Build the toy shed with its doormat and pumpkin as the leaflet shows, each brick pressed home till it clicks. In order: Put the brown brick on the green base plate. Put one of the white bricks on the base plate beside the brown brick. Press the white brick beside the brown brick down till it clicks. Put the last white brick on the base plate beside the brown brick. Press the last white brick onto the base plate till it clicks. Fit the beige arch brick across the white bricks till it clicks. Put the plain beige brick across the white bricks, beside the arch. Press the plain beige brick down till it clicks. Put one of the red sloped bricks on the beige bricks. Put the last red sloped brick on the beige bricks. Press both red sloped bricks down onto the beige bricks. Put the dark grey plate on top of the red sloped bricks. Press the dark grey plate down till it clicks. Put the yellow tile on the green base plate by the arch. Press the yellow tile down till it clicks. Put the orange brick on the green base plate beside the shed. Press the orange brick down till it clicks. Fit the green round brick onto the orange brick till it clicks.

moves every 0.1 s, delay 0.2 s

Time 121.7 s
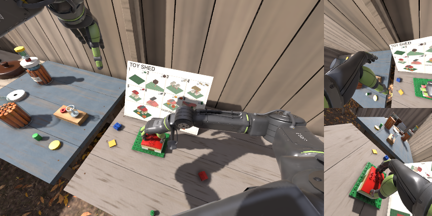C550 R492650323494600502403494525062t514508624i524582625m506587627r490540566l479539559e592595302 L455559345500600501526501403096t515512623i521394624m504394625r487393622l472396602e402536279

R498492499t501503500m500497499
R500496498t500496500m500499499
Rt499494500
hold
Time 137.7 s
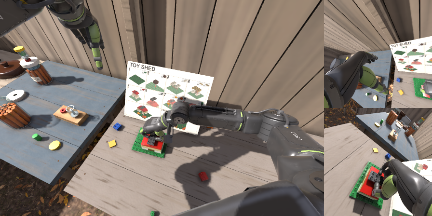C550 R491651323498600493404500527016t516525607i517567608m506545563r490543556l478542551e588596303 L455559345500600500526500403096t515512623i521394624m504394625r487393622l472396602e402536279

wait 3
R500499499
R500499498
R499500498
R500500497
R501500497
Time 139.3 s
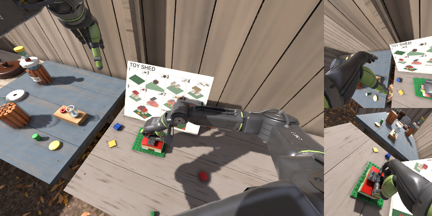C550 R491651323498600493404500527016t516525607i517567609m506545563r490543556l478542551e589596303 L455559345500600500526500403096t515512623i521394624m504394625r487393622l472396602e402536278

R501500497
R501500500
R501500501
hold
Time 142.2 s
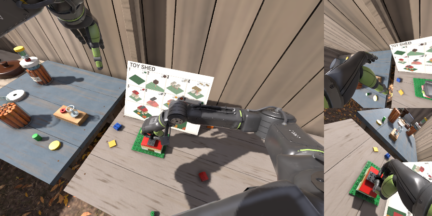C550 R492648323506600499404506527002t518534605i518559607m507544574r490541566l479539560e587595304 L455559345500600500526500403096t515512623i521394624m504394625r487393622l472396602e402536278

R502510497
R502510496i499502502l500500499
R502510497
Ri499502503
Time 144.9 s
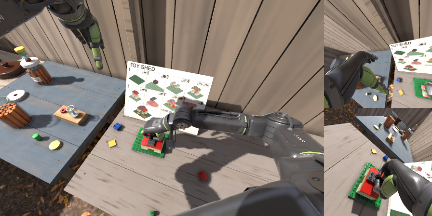C550 R491650324495600501404495527001t517535606i518560607m507544574r490541566l479539559e591597302 L455559345500600501526501403096t515512623i521394624m504394625r487393622l472396602e401536279

R503518496498500493500i497510507
R503516496t501490506
R502506497i497512508
R501495498
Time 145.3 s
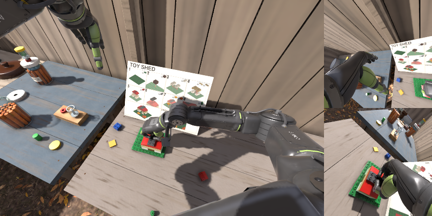C550 R491650324503600499404503527002t518534607i518559607m507544574r490541566l479539559e587596304 L455559345500600501526501403096t515512623i521394624m504394625r487393622l472396602e402536279

R500494499t500493503i497512506
R500496499t499504497i499505502
Rt499507495i501493495
Rt500507495i502491494
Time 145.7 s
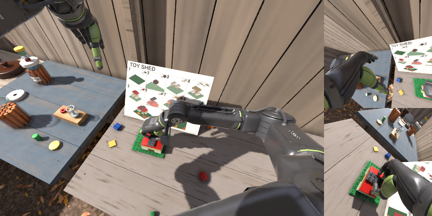C550 R492649323505600498404506527017t518525612i516570614m507544574r490541566l479539559e587595304 L455559345500600500526500403096t515512623i521394624m504394625r487393622l472396602e402536278

hold
Rt500502498i501497498
hold
hold
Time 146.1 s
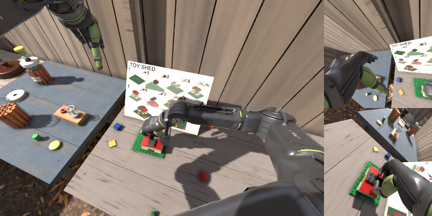C550 R492648323505600498404506527005t518533606i518562608m507544574r490541566l479539559e587595305 L455559345500600500526500403096t515512623i521394624m504394625r487393622l472396602e402536278

R500489499501500503500t500494501i499507500
R499481499502501506500t499485501i498515499
R491484499502505504500t498486501e498498503
R480493500500510501500t499490501
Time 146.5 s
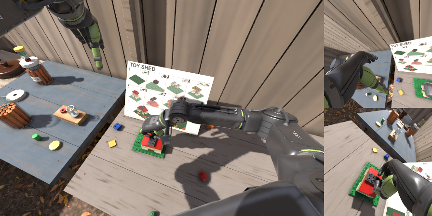C550 R491644323501600500404501528013t517528606i517568608m507544574r490541566l479539559e589594304 L455559345500600500526500403096t515512623i521394624m504394625r487393622l472396602e402536278

R469502501500513500500t500496500
R463508502500516500500t500499500
R461511501500517500500
R462512501500517500500
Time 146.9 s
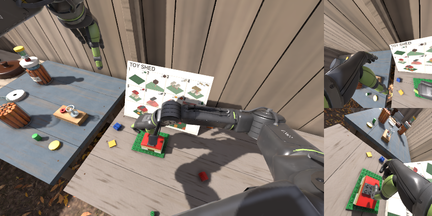C550 R481644323500600500409500542027t516518607i516576607m507544574r490541566l479539559e581597306 L455559345500600500526500403096t515512623i521394624m504394625r487393622l472396602e402536278

R462512501501517500500
R462512501501517500500
R462512501500516500500
R462512501500516500500
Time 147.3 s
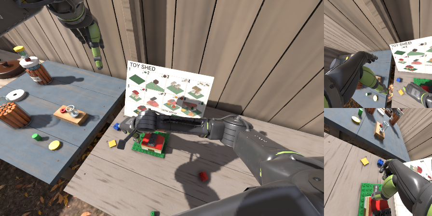C550 R465649324500600500423500564027t516518607i516576607m507544574r490541566l479539559e563606305 L455559345500600500526500403096t515512623i521394624m504394625r487393622l472396602e402536278

R463512501501517500500e453505490
R464512501501516500500
R472508501500513500500
R481504500500509500500e474495495
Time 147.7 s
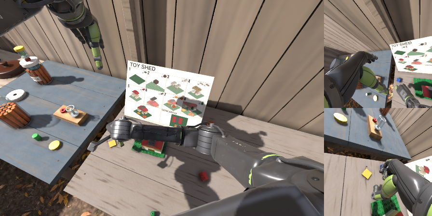C550 R448655325500600500442500581027t516518607i516576607m507544574r490541566l479539559e542611300 L456559345500600500526500403096t515512623i521394624m504394625r487393622l472396602e402536278

R491502500e488492503
R498500500501501501500e497493505
R502500500e501495505
Re500495505
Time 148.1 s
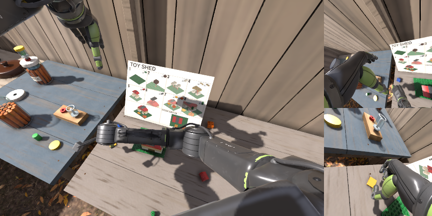C550 R441657326500600500451500587027t516518607i516576607m507544574r490541566l479539559e530609298 L456559345500600500526500403096t515512623i521394624m504394625r487393622l472396602e403536279

hold
hold
hold
hold
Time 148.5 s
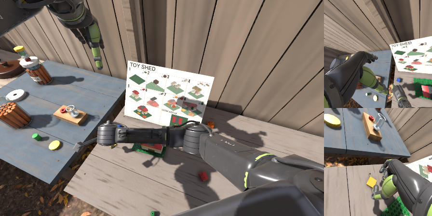C550 R441657326500600500451500587027t516518607i516576607m507544574r490541566l479539559e530607300 L456559345500600500526500403096t515512623i521394624m504394625r487393622l472396602e402536278

hold
R502499500
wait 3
R503508496500502500500e499499502
R504518494500503500500e499498502
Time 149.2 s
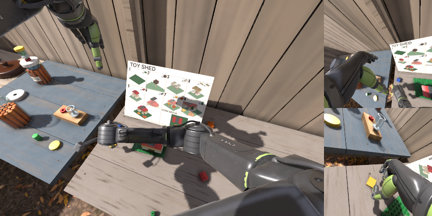C550 R441657326500600500451500587027t516518607i516576607m507544574r490541566l479539559e531607300 L456559345500600500526500403096t515512623i521394624m504394625r487393622l472396602e402536278

R503520496500502500500e498496503
R502516499e497495503
R501511499e498497501
R501507499
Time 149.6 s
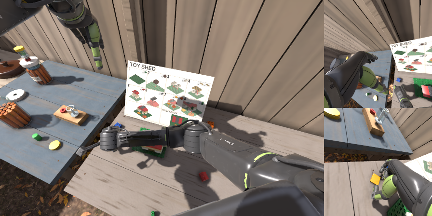C550 R442665325500600500453500588027t516518607i516576607m507544574r490541566l479539559e530606301 L456559345500600500526500403096t515512623i521394624m504394625r487393622l472396602e402536278

R501503499
hold
hold
R501500500
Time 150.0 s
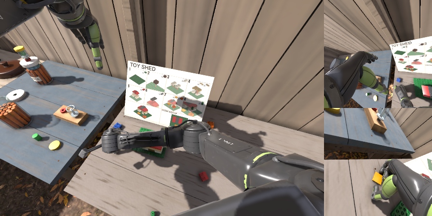C550 R442668325500600500453500588027t516518607i516576607m507544574r490541566l479539559e530606301 L456559345500600500526500403096t515512623i521394624m504394625r487393622l472396602e402536278

R501501500
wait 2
Rt501505500i501496501
hold
Ri501495501
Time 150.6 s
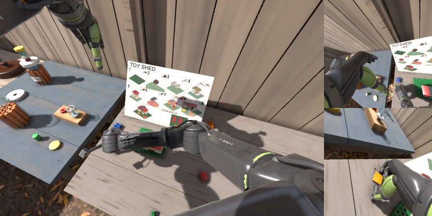C550 R442668325500600500453500588027t516518607i516576607m507544574r490541566l479539559e530606301 L456559345500600500526500403096t515512623i521394624m504394625r487393622l472396602e402536278

Ri500495500
Ri500495500
Ri500495500
Rt500503500i500495500
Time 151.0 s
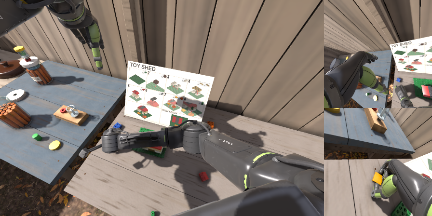C550 R442668325500600500453500588018t517523607i517570608m507544574r490541566l479539559e530606301 L456559345500600500526500403096t515512623i521394624m504394625r487393622l472396602e402536278

Rt500500499i500499500
Rt500504498i501497498m500500499r500500499l500500499
Rt500508497i501493496m500500497r500500497l501500497
R501499499t501511497i502490496
R501495499m500500497r500500497
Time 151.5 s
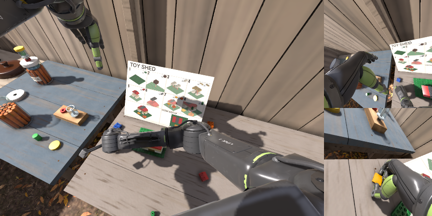C550 R442668325500600500453500588016t517525606i517567607m507544573r490541565l479539558e530606301 L456559345500600500526500403096t515512623i521394624m504394625r487393622l472396602e402536278

R501491499t501511496i502488495m500500497r500500497l501501497
R500488500t501512496i502488495m500500497
R500487500m500500497r500500497
R501484500m500500497r500500497l500500498
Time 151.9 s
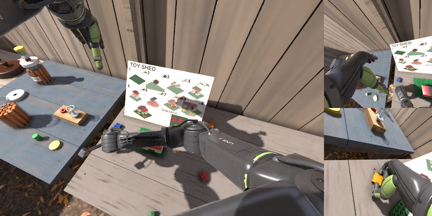C550 R442666325500600500453500588016t517525607i517567607m507544569r490540561l479539555e530606301 L456559345500600500526500403096t515512623i521394624m504394625r487393622l472396602e402536278

R503482500
R511479502500496500500m500500497r500501497l500500498
R522477505500491500500e528489518
R533477508499487500500e541486521
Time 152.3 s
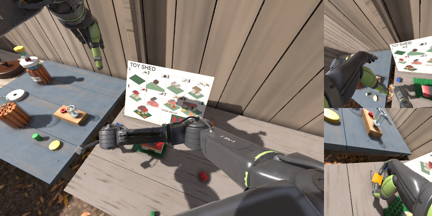C550 R444658325500600500451500587015t517525607i518567608m507544566r491541558l479540553e533604304 L456559345500600500526500403096t515512623i521394624m504394625r487393622l472396602e403536278

R541478509499485500500m500501498r499501499l500501499e550485519
R545477511499485501500e554483515
R545478511499485501500e554480512
R545479510499484500500
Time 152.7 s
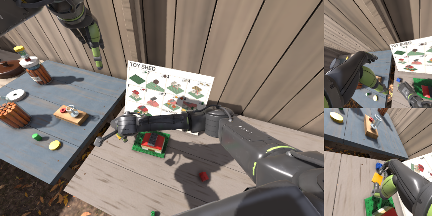C550 R457650328500600499436500577016t517525607i518567608m507544563r490542557l479540551e548599311 L456559345500600500526500403096t515512623i521394624m504394625r487393622l472396602e402536278

R544480510499484500500
R545481511499485500500
R545485511499485500500
R543499510499485500500
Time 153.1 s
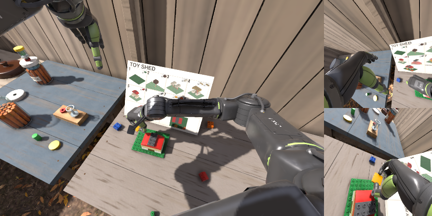C550 R477641333500600498420501560016t517525607i518567608m507545563r490542556l479541551e571590314 L455559345500600500526500403096t515512623i521394624m504394625r487393622l472396602e402536278

R538515509499485500500
R526532506499484500500
R513541503499485500500e500506497
R504536501499489500500
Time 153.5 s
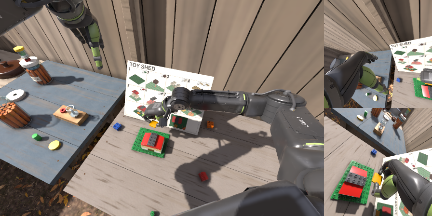C550 R495646338500600496407502538016t517525607i518567608m507545563r490542556l479541551e589583310 L455559345500600500526500403096t515512623i521394624m504394625r487393622l472396602e402536278

R500524499500492500500
R499512498
hold
R500500499
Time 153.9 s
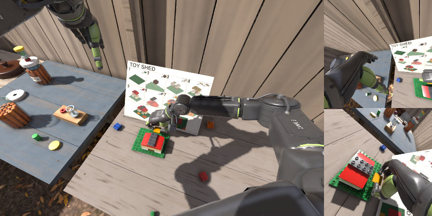C550 R496657338501600495403502526016t517525607i518567608m507545563r490542556l479541551e587586309 L455559345500600500526500403096t515512623i521394624m504394625r487393622l472396602e402536278

R500499499500499499500
hold
R500499499500500500500
hold
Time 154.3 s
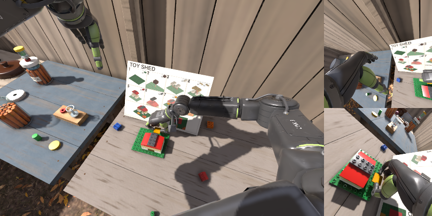C550 R496658338501600495403502525016t517525607i518567608m507545563r490542556l479541551e586586310 L455559345500600500526500403096t515512623i521394624m504394625r487393622l472396602e402536278

R500499499
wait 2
R499499499
R498499499
hold
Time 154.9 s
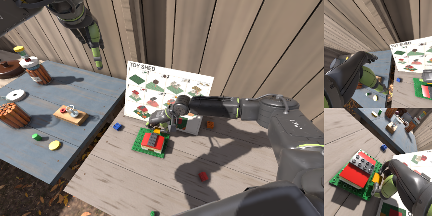C550 R496658338501600495403502525016t517525607i518567608m507545563r490542556l479541551e586586310 L455559345500600500526500403096t515512623i521394624m504394625r487393622l472396602e402536278

hold
hold
R500509498
R499519497
R499517497500501500500
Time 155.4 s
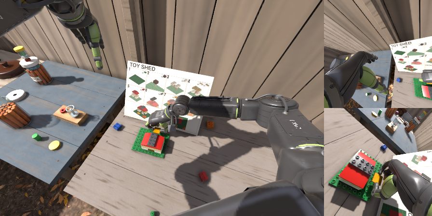C550 R496658339501600495403502525016t517525607i518567608m507545563r490542556l479541551e586587310 L455559345500600500526500403096t515512623i521394624m504394625r487393622l472396602e402536278

R499508500
R499503501
R498501501
R498501500
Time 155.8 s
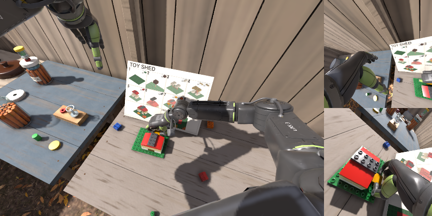C550 R496665338501600495403502526016t517525607i518567608m507545563r490542556l479541551e584590309 L455559345500600500526500403096t515512623i521394624m504394625r487393622l472396602e402536278

R499501500
hold
R500501499
hold
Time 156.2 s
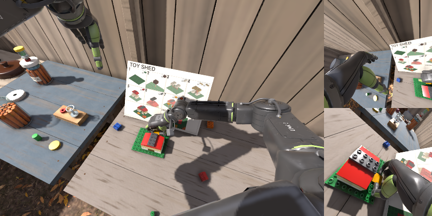C550 R495665339501600495403502526016t518525607i518567608m507545563r490542556l479541551e584590309 L455559345500600500526500403096t515512623i521394624m504394625r487393622l472396602e402536278

hold
R500500499500499500500
R501498499
R502499498
R503500498
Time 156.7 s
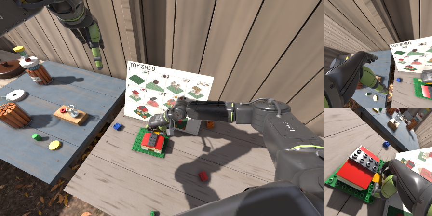C550 R495665339501600495403502526016t518525607i518567608m507545563r490542556l479541551e583590309 L455559345500600500526500403096t515512623i521394624m504394625r487393622l472396602e402536279

R501500498
R498499498
R498499499
R500499500
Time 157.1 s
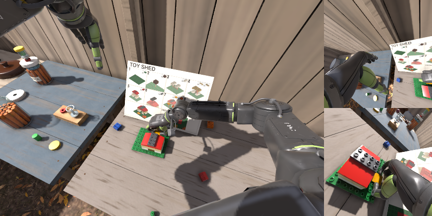C550 R496666339501600495403502525016t518525607i518567608m507545563r490542556l479541551e584590309 L455559345500600500526500403096t515512623i521394624m504394625r487393622l472396602e402536278

hold
hold
R500500499
hold
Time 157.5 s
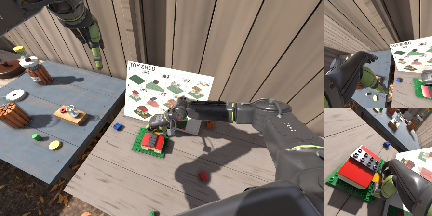C550 R496666339501600495403502525016t518525607i518567608m507545563r490542556l479541551e584590309 L455559345500600500526500403096t515512623i521394624m504394625r487393622l472396602e402536278

hold
R500499499502500499500
R500498499504500498500
R499499500
R498499500
R498499498
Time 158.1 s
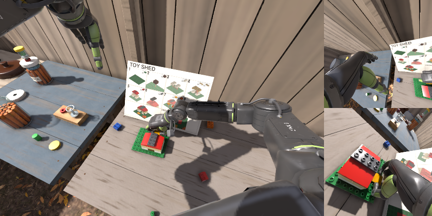C550 R496665339502600498403503525016t518525607i518567608m507545563r490542556l479541551e584590309 L455559345500600500526500403096t515512623i521394624m504394625r487393622l472396602e402536278

R498499497
R500499497
R501499497
R502499499
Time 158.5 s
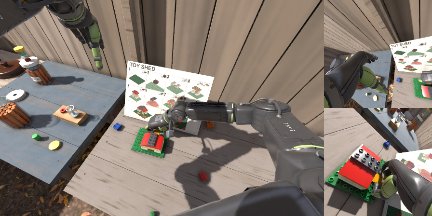C550 R495666339503600499403503525016t518525607i518567608m507545563r490542556l479541551e584590309 L455559345500600500526500403096t515512623i521394624m504394625r487393622l472396602e402536278

R502499501
R501500502
R499500501
R497499500
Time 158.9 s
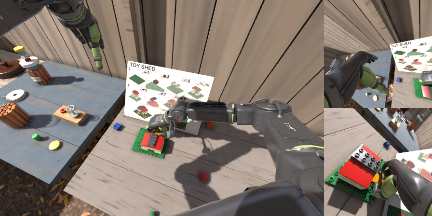C550 R496666339503600498403503525016t518525607i518567608m507545563r490542556l479541551e584590309 L455559345500600500526500403096t515512623i521394624m504394625r487393622l472396602e402536278

R497499498
hold
R501500498
hold
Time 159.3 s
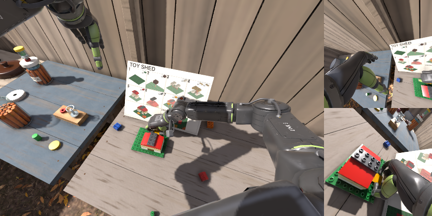C550 R495666339503600499403503525016t518525607i518567608m507545563r490542556l479541551e583590309 L455559345500600500526500403096t515512623i521394624m504394625r487393622l472396602e402536278

R501500498
hold
hold
R500499499t500506497i500494498l500501500
R500498499t500499500i500499500l500500501
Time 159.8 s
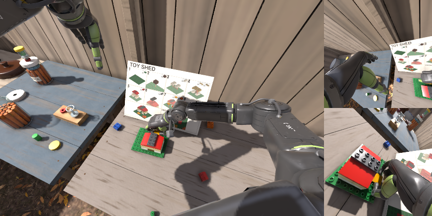C550 R495666339503600499403503525016t518525607i518567608m507545563r490542556l479541551e584590309 L455559345500600500526500403096t515512623i521394624m504394625r487393622l472396602e402536278

Rt500498500i500502500l500499500
R500496499500500499500t500495501i500504500l500499500
R500493499500500498500t499493501i499507499m500499503r500499502l500500501
R500491498500500498500t499496499m500499507l500500502
R500494498500500498500t499499499i499503500m500498507r500499506l501499505
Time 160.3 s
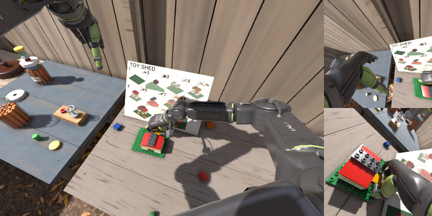C550 R496664339504600498403504525022t517520608i517571608m507545563r490542557l478540551e584590309 L455559345500600500526500403096t515512623i521394624m504394625r487393622l472396602e402536278

Rm500499507r500499504l501499503
Rm500500505
Rr500500502l500500502
Rt501506500i501494500m500501502r500500504l501500504
